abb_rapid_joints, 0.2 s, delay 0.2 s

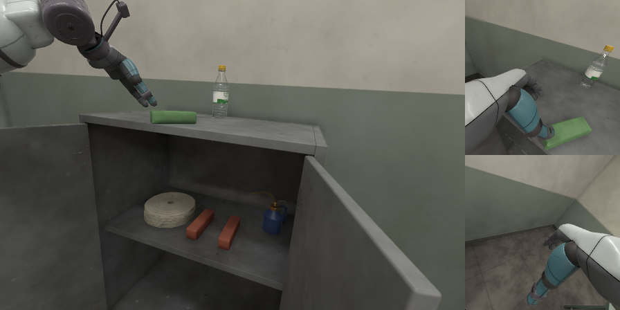R joints 138 26 -73 96 70 -98 66, 771 19 1208, 0 0 -100, 100 0 0, 119, tips 21 -14 152, 30 130 154, 6 130 155. L joints -28 41 79 131 38 -77 106, 332 793 964, 63 15 -76, 22 -97 0, 80, tips 22 -7 153, 30 -108 155, 6 -108 154. Torso joints 337. Camera 409 96 986, 26 93 -26, 97 -25 7
T_ROB_R: MoveAbsJ [137.8,25.7,-73.1,95.9,70.3,-98.3,65.7], vmax, fine, tool0;
T_ROB_R: g_MoveTo 119.0;
T_ROB_R: Set_thumb [21.3,-13.5,151.9];
T_ROB_R: Set_index [30.0,129.5,153.6];
T_ROB_R: Set_middle [5.7,130.2,154.5];
T_ROB_L: MoveAbsJ [-27.9,41.0,79.2,131.0,37.6,-77.4,106.0], vmax, fine, tool0;
T_ROB_L: g_MoveTo 80.4;
T_ROB_L: Set_thumb [21.6,-7.4,153.4];
T_ROB_L: Set_index [29.9,-108.3,154.6];
T_ROB_L: Set_middle [5.6,-108.0,154.4];
Set_torso [337.2];

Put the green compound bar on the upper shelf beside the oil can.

T_ROB_R: MoveAbsJ [137.8,25.5,-73.1,95.6,70.3,-98.3,65.6], vmax, fine, tool0;
T_ROB_L: MoveAbsJ [-25.4,48.3,69.7,131.3,30.6,-80.9,115.9], vmax, fine, tool0;
T_ROB_L: g_MoveTo 68.6;
T_ROB_L: Set_thumb [21.6,-13.5,153.4];
T_ROB_L: Set_index [29.9,-103.7,154.6];
T_ROB_L: Set_middle [5.6,-104.3,154.5];
